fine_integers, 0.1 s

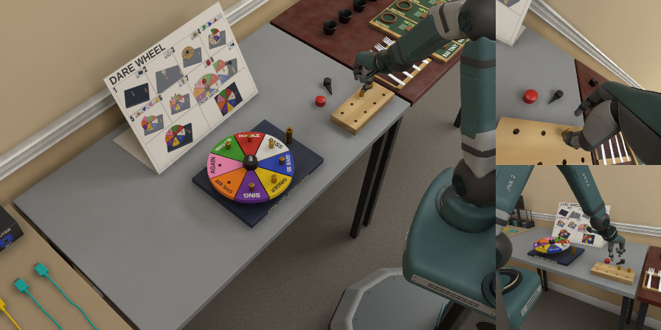R 435 -345 95, 6 -5 -100, 71 -70 8, 20, tips 14 22 124, 15 71 125, 6 43 74. Base. Camera 158 861 1224, 29 -55 -78, -88 -47 -1
43463,-34474,9481,28324,11821,552,1995,1440,2212,12387,1540,7094,12535,643,4320,7408,0,0,0

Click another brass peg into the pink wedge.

42896,-36323,8272,28391,11393,547,2002,1455,2221,12389,1537,7086,12535,629,4319,7381,-3,0,3
